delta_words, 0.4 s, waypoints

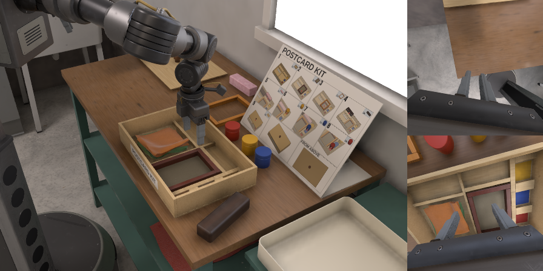R -32 739 1029, 1 100 0, 49 0 -87, 74. L -522 637 1587, 26 97 4, 16 0 -99, 20. Base. Camera 842, 0 59 81, 100 0 0

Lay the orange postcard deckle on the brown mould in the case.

R right 40 up 1 away 95 tipaway 0 close 11 L right 0 B500500500
